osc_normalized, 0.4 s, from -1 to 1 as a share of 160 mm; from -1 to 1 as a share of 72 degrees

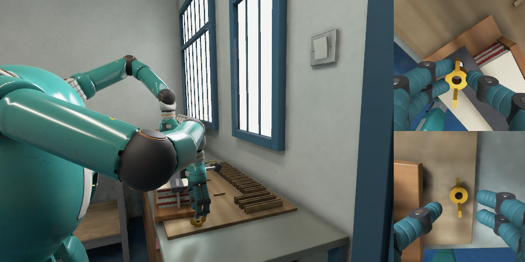R 429 -128 65, 1 -3 -100, 11 -99 3, 35, tips 0 -27 145, 12 26 146, -12 26 146. L 401 205 164, 0 0 -100, 77 -64 1, 13, tips 0 15 145, 12 -13 147, -12 -17 146. Base. Camera 285 -734 392, 24 96 -15, 97 -25 -4

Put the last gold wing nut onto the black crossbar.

[0.002, 0.014, -0.029, 0.008, 0.002, 0.000, 0.43, 0.000, 0.000, 0.000, 0.000, 0.000, 0.000, 0.000, 0.000, 0.000, 0.000, 0.000, 0.000, 0.000, 0.000, 0.000, 1.00, 0.000, 0.000, 0.000, 0.000, 0.000, 0.000, 0.000, 0.000, 0.000, 0.000, 0.000, 0.000]
